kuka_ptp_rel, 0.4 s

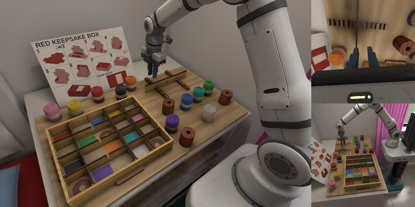R joints 0 35 92 1 53 79, 638 -1 140, 0 1 -100, -99 -17 0, 20. Torso joints 520. Base. Camera 75 399 593, 58 -44 -68, -57 -82 5

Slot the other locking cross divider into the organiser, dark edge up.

PTP_REL {A1 2.54, A2 3.43, A3 -3.82, A4 -0.21, A5 0.36, A6 5.24}
